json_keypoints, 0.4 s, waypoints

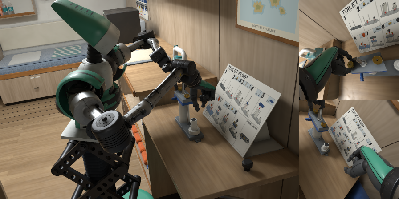R 490 -142 1043, 0 -1 -100, 65 76 -1, 10, tips 15 29 124, 15 65 125, 7 43 74, -10 40 66, -22 39 59. L 409 179 989, 0 -1 -100, -77 -64 0, 5, tips 5 -34 124, 25 -61 125, 7 -45 69, -10 -41 62, -21 -41 56. Base. Camera 434 -1132 1550, -13 90 -42, 99 9 -10
{"right": {"points": [489.8, -141.5, 1162.9, 479.8, -153.7, 1043.0, 499.3, -130.6, 1042.8], "thumb": [15.0, 29.0, 124.3], "index": [15.3, 65.0, 125.2], "middle": [6.5, 43.4, 73.8], "ring": [-9.9, 40.3, 66.0], "little": [-21.7, 39.0, 59.4]}, "left": {"points": [408.1, 180.6, 1109.1, 399.0, 171.5, 989.2, 418.0, 187.1, 989.1], "thumb": [4.6, -33.7, 124.3], "index": [25.5, -61.3, 125.4], "middle": [7.0, -45.1, 69.0], "ring": [-9.7, -41.2, 61.9], "little": [-21.0, -40.5, 55.7]}, "base": [0.0, 0.0, 0.000]}

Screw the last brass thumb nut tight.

{"right": {"points": [490.0, -141.3, 1163.1, 480.2, -153.3, 1043.2, 499.4, -130.7, 1043.0], "thumb": [15.0, 29.1, 124.3], "index": [14.7, 65.1, 125.0], "middle": [6.5, 43.5, 73.9], "ring": [-9.9, 40.4, 65.5], "little": [-21.5, 39.0, 59.4]}, "left": {"points": [408.0, 181.1, 1108.5, 399.0, 172.0, 988.6, 417.8, 187.5, 988.5], "thumb": [-1.6, -33.5, 124.1], "index": [31.7, -61.9, 125.3], "middle": [6.9, -45.1, 68.3], "ring": [-9.8, -41.2, 61.5], "little": [-21.0, -40.6, 55.3]}}
